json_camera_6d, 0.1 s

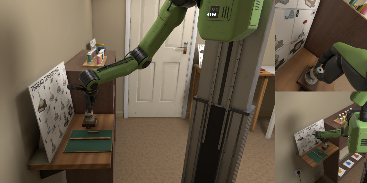R -244 86 1004, -6 92 40, -15 -40 90, 14, tips 10 31 124, 25 59 126, 5 61 125, -11 43 55. Base. Camera 516, 4 -94 -34
{"arm": {"position": [-0.244, 0.086, 1.004], "rotation": [-0.987, 0.002, -0.160, -0.147, -0.401, 0.904], "gripper": 0.014, "thumb": [0.010, 0.031, 0.124], "index": [0.025, 0.059, 0.126], "middle": [0.005, 0.061, 0.125], "ring": [-0.011, 0.043, 0.055]}, "base": [0.000, 0.000, 0.000]}

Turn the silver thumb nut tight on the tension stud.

{"arm": {"position": [-0.243, 0.087, 1.004], "rotation": [-0.987, 0.005, -0.163, -0.152, -0.400, 0.904], "gripper": 0.021, "thumb": [0.011, 0.027, 0.123], "index": [0.025, 0.064, 0.125], "middle": [0.005, 0.066, 0.125], "ring": [-0.011, 0.042, 0.056]}, "base": [0.000, 0.000, -0.001]}
